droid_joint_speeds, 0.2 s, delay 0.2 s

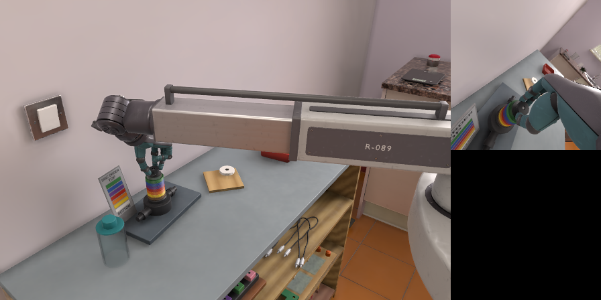R joints -6 90 263 -36 -101 105, 777 -39 1009, -1 0 -100, -23 -97 0, 22, tips 16 28 122, 24 64 123, 7 65 123, -9 31 77, -18 32 69. Torso joints 713. Base. Camera 328 713 1535, 27 -83 -48, -95 -31 -1

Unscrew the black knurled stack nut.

[0.12, 0.00, -0.191, 0.29, 1.17, -1.67, 0.93, 0.000, 0.000, 0.000, 0.000, 0.000, 0.000, 0.000, 0.000, 0.000, 0.000, -0.002, -0.006, 0.002, -0.004, -0.015, 0.000, 0.000, 0.000, 0.00]
